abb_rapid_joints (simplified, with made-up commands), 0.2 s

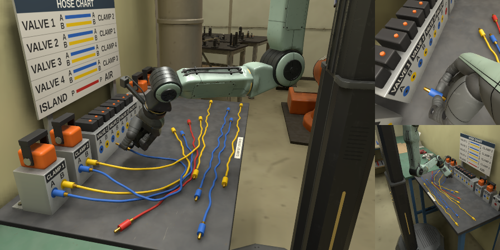R joints -32 -7 101 -28 -79 139, 500 138 51, 53 35 -77, 3 -92 -40, 0, tips 22 43 128, 24 69 131, 8 54 75, -14 52 67. Torso joints 830. Base. Camera 154 866 462, 19 -90 -39, -98 -21 0
MoveAbsJ [-31.9,-7.5,100.6,-28.1,-79.2,138.8], v10, fine, tool0;
g_MoveTo 0.0;
Set_thumb [21.8,42.5,128.4];
Set_index [24.4,68.6,130.8];
Set_middle [7.8,53.7,75.2];
Set_ring [-13.7,52.0,67.1];
Set_torso [830.1];
Set_base [0.0,0.0,0.0];

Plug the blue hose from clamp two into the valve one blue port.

MoveAbsJ [-33.1,-7.1,99.7,-27.5,-78.0,138.7], v80, fine, tool0;
Set_thumb [26.9,63.5,116.9];
Set_index [29.5,48.1,115.8];
Set_middle [7.8,53.6,75.5];
Set_ring [-13.6,51.3,66.9];
Set_base [0.1,0.0,0.0];
